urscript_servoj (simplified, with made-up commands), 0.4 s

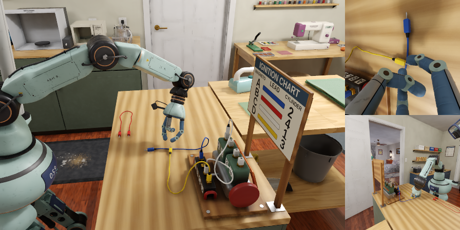R joints -15 57 59 -23 85 -32, 542 52 910, -32 -46 -83, 48 67 -56, 26, tips 0 28 103, 15 8 146, -15 9 146. Torso joints 292. Base. Camera 452 -806 1514, 11 86 -50, 99 -13 -1
servoj([-0.2559, 0.9954, 1.0310, -0.4031, 1.4876, -0.5541])
rq_move(208)
set_thumb([0.000, 0.028, 0.103])
set_index([0.015, 0.008, 0.146])
set_middle([-0.015, 0.009, 0.146])
set_torso([0.292])
set_base([0.000, 0.000, 0.0000])

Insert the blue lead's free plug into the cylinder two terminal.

servoj([-0.1719, 1.0014, 1.0014, -0.2091, 1.5878, -0.2802])
